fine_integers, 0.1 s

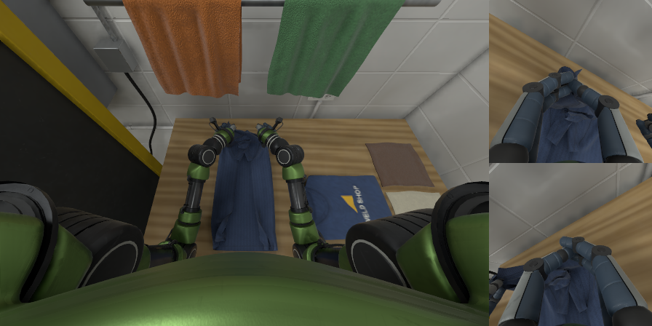R 591 -93 967, 85 0 -53, -23 -90 -36, 0, tips 0 4 139, 12 -7 143, -12 0 143. L 591 83 966, 84 0 -54, 22 -91 35, 0, tips 0 5 145, 12 -4 146, -12 -6 145. Base. Head 0 62. Camera 97 0 1550, 47 0 -88, 0 -100 0
59120,-9336,96744,-25173,5613,-13867,0,0,385,13900,1151,-691,14256,-1151,-26,14289,59086,8298,96563,25260,5511,13844,0,0,498,14528,1151,-431,14628,-1152,-599,14523,0,0,0,10,10806

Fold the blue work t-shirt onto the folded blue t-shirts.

56366,-9337,99498,-24363,5428,-14962,0,0,-489,14273,1152,366,14729,-1151,1010,14719,56328,8341,99293,24447,5327,14957,0,0,-2694,12261,1152,2141,13145,-1152,1657,13235,9,-1,0,14,10806
